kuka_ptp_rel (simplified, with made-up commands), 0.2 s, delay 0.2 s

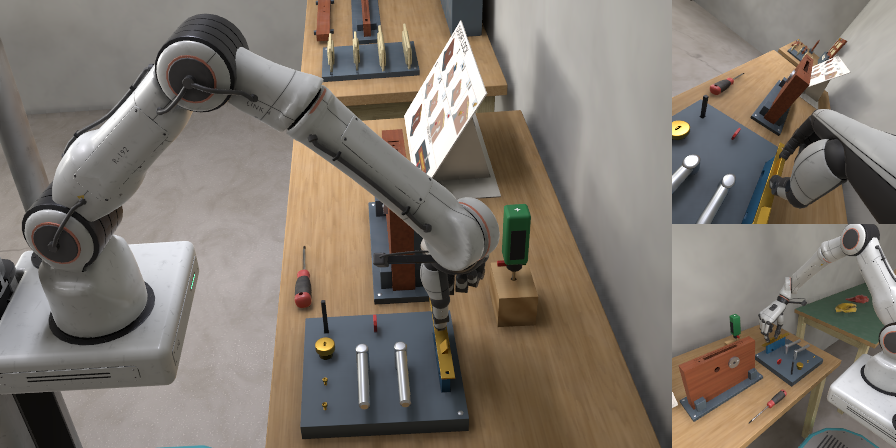R joints 10 38 95 24 71 -143, 614 38 117, 0 0 -100, 6 100 0, 16, tips 21 40 176, 22 93 178, 9 62 104, -14 57 93, -30 56 84. Torso joints 567. Base. Camera 503 -978 1021, -4 82 -57, 100 0 -8

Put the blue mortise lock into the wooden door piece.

PTP_REL {A1 -0.03, A2 -1.56, A3 -0.02, A4 -1.04, A5 1.38, A6 0.78}
GRIP(0.0)
SET_thumb({thumb_x 0.1, thumb_y 1.2, thumb_z -0.4})
SET_index({index_x 0.0, index_y -1.2, index_z 0.1})
SET_middle({middle_x 0.1, middle_y 0.2, middle_z -2.1})
SET_ring({ring_x 0.1, ring_y -0.1, ring_z -2.8})
SET_little({little_x 0.3, little_y 0.6, little_z -1.7})
